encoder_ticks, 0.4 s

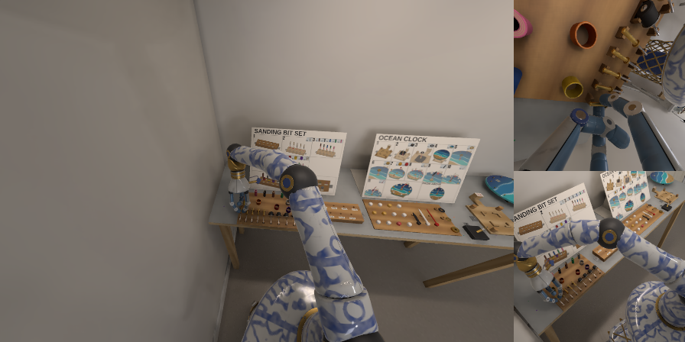R joints -31 64 34 58 -17 93 -134, 363 386 881, -45 -25 -86, -85 -18 50, 16, tips 0 28 99, 8 4 148, -9 4 148. Torso joints 516. Base. Camera 15 180 1541, 64 25 -72, 36 -93 0
1690,2773,2438,2714,1859,3101,522,16,0,28,99,8,4,148,-9,4,148,516,0,0,2048

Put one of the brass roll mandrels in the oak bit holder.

1704,2731,2436,2758,1858,3084,539,1,0,28,99,0,3,144,0,2,144,516,0,0,2048
